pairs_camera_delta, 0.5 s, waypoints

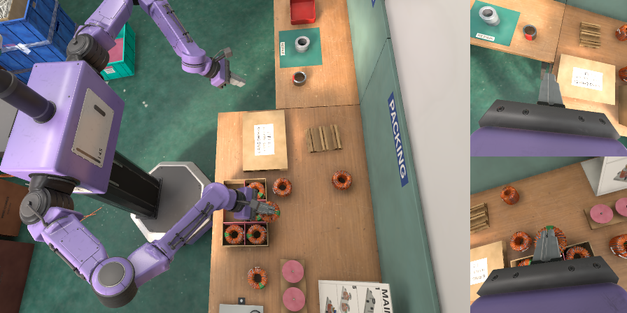R 110 174 1019, 80 29 53, -11 94 -33, 2. L 22 -275 1167, 76 21 62, 3 93 -35, 0. Base. Camera 1165, -16 -34 -92

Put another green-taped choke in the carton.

R: position x=-109 y=-68 z=+53 rotation rx=+0.1 ry=+0.1 rz=-0.1 grip=+7 | L: position x=-1 y=+0 z=+0 | base forward=+0 left=+0 turn_left=+0.0
